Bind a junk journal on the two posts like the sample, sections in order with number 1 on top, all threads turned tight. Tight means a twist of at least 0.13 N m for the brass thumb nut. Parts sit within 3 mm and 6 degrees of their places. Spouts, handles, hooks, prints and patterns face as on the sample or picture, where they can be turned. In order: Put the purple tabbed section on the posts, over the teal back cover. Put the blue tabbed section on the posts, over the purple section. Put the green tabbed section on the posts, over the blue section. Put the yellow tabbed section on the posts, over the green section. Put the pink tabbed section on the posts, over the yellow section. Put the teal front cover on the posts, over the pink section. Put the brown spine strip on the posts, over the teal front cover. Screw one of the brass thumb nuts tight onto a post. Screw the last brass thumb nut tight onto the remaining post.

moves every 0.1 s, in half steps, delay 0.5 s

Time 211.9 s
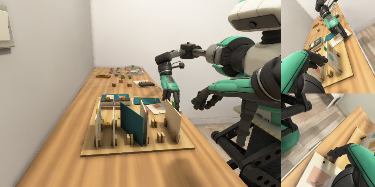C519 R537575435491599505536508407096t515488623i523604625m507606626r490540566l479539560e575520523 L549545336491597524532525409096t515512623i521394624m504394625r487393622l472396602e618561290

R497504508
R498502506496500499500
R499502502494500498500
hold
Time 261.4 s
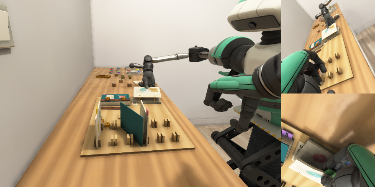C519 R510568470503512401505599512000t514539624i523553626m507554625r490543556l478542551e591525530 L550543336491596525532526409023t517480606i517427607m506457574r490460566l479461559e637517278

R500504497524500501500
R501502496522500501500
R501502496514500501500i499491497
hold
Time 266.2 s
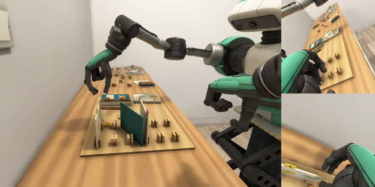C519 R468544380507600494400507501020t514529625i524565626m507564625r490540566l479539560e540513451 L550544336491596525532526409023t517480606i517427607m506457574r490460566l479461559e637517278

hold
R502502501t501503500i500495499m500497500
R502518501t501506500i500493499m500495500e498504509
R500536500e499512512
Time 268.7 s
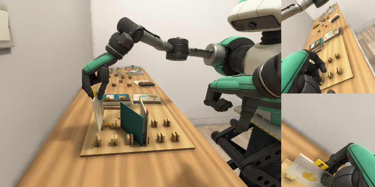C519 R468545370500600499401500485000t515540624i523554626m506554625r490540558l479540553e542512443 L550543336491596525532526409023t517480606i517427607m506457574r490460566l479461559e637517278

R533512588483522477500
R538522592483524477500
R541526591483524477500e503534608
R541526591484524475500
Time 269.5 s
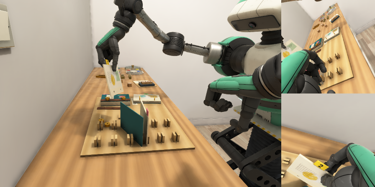C519 R478527393523594473404526511000t515540624i523554626m507554625r490543556l478542551e540509466 L550544336491596525532527409023t517480606i517427607m506457574r490460566l479461559e637517278

R541526591484524475500
R541528591483522477500e559522585
R543528593483522477500e567518581
R543526593483524477500
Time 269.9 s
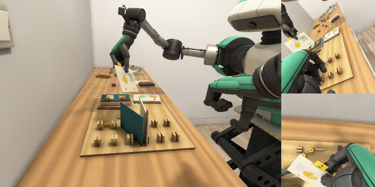C519 R487532412531584457413544522000t515540624i523554626m507554625r490543556l478542551e544517487 L550543336491596525532527409023t517480606i517427607m506457574r490460566l479461559e637517278

R544526591483524477500
R543528588483522477500
R540526586483522477500
R533528575483522477500
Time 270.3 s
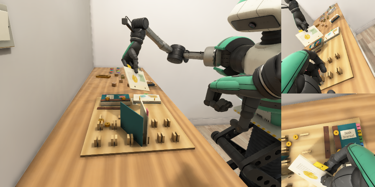C519 R495537432536572440426561529000t515540624i523554626m507554625r490543556l478542551e555524506 L550544336491596525532527409023t517480606i517427607m506457574r490460566l479461559e637517278

R525532559483522477500
R517534543483524477500
R510538530483524477500
R504540521483522477500
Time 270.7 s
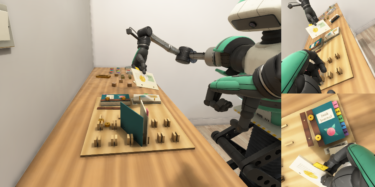C519 R504542448535558427441575532000t515540624i523554626m507554625r490543556l478542551e571526521 L550543336491596525532526409023t517480606i517427607m506457574r490460566l479461559e637517278

R501540516483522477500
R501540516484524478500
R502540514483524479500
R500538513483524479500
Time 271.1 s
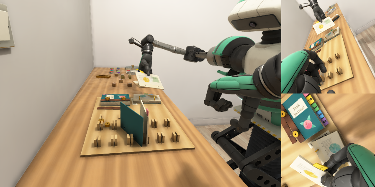C519 R510549464528540413464589528000t515540624i523554626m507554625r490543556l478542551e585525528 L550543336491596525532526409023t517480606i517427607m506457574r490460566l479461559e637517278

R500540513483524477500t501516494
R501530508486518482500
R501514506
hold
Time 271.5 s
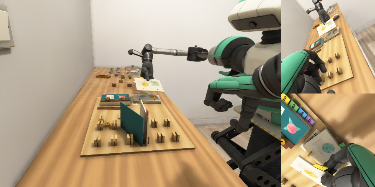C519 R510557467518523404484597521000t515540624i523554626m507554625r490543556l478542551e589525530 L550543336491596525532526409023t517480606i517427607m506457574r490460566l479461559e637517278

hold
R501498498500500500500
R501504498498500503500
R501512498493502510500
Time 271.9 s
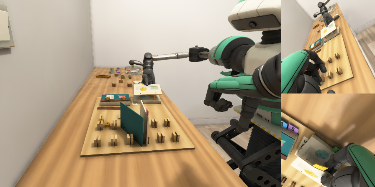C519 R510564470504509401502600509000t515540624i523554626m507554625r490543556l478542551e592525531 L550543336491596525532526409023t517480606i517427607m506457574r490460566l479461559e637517278

R501516498496502509500
R501512498504500505500
R501506498513500502500
R500500500524500501500
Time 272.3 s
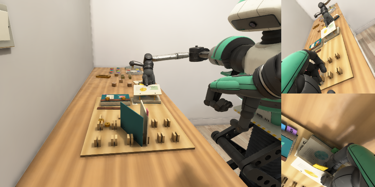C519 R510565470504509400503600509000t515540624i523554625m507554625r490543556l478542551e592525531 L550543336491596525532526409023t517480606i517427607m506457574r490460566l479461559e637517278

R500500500530500500500
R500500500529500502500
R500502500526500502500
R500504500526500502500
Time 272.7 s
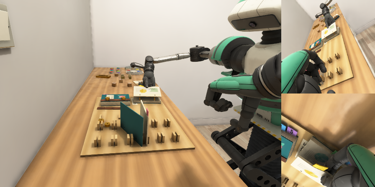C519 R510567469503507400497600507000t515540624i523554625m507554625r490543556l478542551e593524531 L550543336491596525532526409023t517480606i517427607m506457574r490460566l479461559e637517278

R500504497526500499500
R500502497526500499500
R501502498520500500500
R501502498
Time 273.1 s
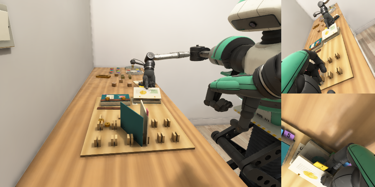C519 R510569470502527404496596526000t515540624i523554625m507554625r490543556l478542551e593524531 L550543336491596525532526409023t517480606i517427607m506457574r490460566l479461559e637517278

hold
hold
hold
hold
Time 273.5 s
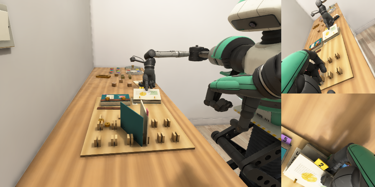C519 R510570470502545411496589545000t515540624i523554625m507554625r490543556l478542551e591524530 L550543336491596525532526409023t517480606i517427607m506457574r490460566l479461559e637517278

R500498500504500501500t500512496i499494498m499493497
R500498500509500502500t500504499i500498499m500498499
R501496498510500500500t500499500i500501500m500501500
R501496498510500500500
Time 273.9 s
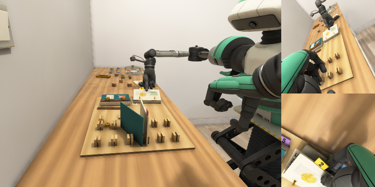C519 R510571470502548412496588548000t515540624i523554625m507554625r490543556l478542551e591525530 L550543336491596525532526409023t517480606i517427607m506457574r490460566l479461559e637517278

R500498503510500500500t500499500i499502500m500502500
R501498506510500500500t500498500i500502500m500502500
R500496510510500500500t500495500i500505500m500506500r500499501l500499501
R499494514511500498500t500492500i500508500m500508500r500499502l500498504
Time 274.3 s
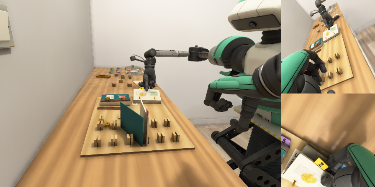C519 R510571470501551414495586551000t515539625i523554626m507554625r490543556l478542551e590525530 L550543336491596525532526409023t517480606i517427607m506457574r490460566l479461559e637517278

R499494524511498498500r500498506l500499503
R498490529513498500500i500504500r500499504l501499505
R498480529513494502500
R499470524515486504500r500500502l501499504
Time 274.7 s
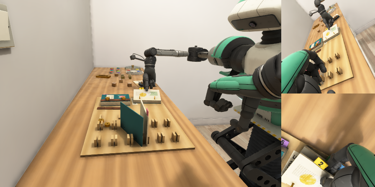C519 R510570470501557418495582557004t515537625i523557626m507556626r490543556l478542551e589525530 L550543336491596525532526409023t517480606i517427607m506457574r490460566l479461559e637517278

R500458513516478509500l500500502
R499448502513474512500m499500500r500500502l500500502
R499440494512470514500r500500502
R500440493512468514500r500500502
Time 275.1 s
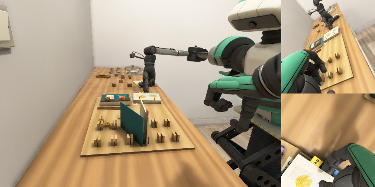C519 R510569475502564423495577564019t515530625i523564626m507564626r490541561l478540555e589525530 L550543336491596525532526409023t517480606i517427607m506457574r490460566l479461559e637517278

R501442488512468514500r500500502e488490496
R499444482512468514500
R497454465512468514500
R497468445512468514500
